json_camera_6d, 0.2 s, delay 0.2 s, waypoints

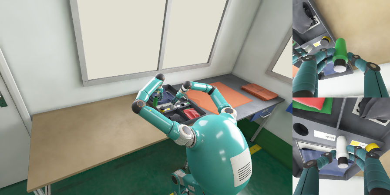R 268 45 1469, -34 64 68, -64 37 -67, 24, tips 0 -19 145, 12 20 146, -12 22 146. L 80 10 1322, -8 66 75, -100 -6 -6, 28, tips 0 22 145, 12 -22 146, -12 -24 146. Base. Camera 1727, 8 -83 -55
{"right": {"position": [0.268, 0.045, 1.469], "rotation": [0.685, 0.669, -0.289, -0.644, 0.371, -0.669], "gripper": 0.024, "thumb": [0.000, -0.019, 0.145], "index": [0.012, 0.020, 0.146], "middle": [-0.012, 0.022, 0.146]}, "left": {"position": [0.080, 0.010, 1.322], "rotation": [0.000, 0.751, -0.660, -0.996, -0.056, -0.063], "gripper": 0.028, "thumb": [0.000, 0.022, 0.145], "index": [0.012, -0.022, 0.146], "middle": [-0.012, -0.024, 0.146]}, "base": [0.000, 0.000, 0.000]}

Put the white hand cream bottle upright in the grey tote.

{"right": {"position": [0.267, 0.052, 1.474], "rotation": [0.685, 0.669, -0.289, -0.644, 0.371, -0.669], "gripper": 0.009, "thumb": [0.000, -0.007, 0.140], "index": [0.012, 0.011, 0.143], "middle": [-0.012, 0.010, 0.142]}, "left": {"position": [0.080, 0.010, 1.321], "rotation": [0.008, 0.751, -0.660, -0.996, -0.051, -0.071], "gripper": 0.014, "thumb": [0.000, 0.009, 0.140], "index": [0.012, -0.012, 0.143], "middle": [-0.012, -0.012, 0.142]}, "base": [0.000, 0.000, 0.000]}
